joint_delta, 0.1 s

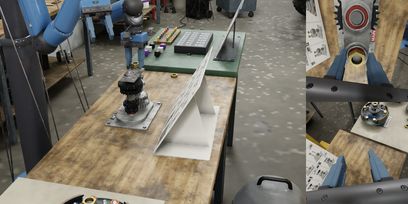R joints 8 6 139 -33 -105 -154, 459 -390 401, 43 -59 -68, -82 -58 0, 48. L joints -40 27 83 0 -110 120, 468 -109 214, 0 0 -100, -98 18 0, 42. Torso joints 829. Base. Camera 948 -1503 734, -26 87 -43, 96 27 -2

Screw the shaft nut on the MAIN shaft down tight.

L499499501500500610460 B500500500
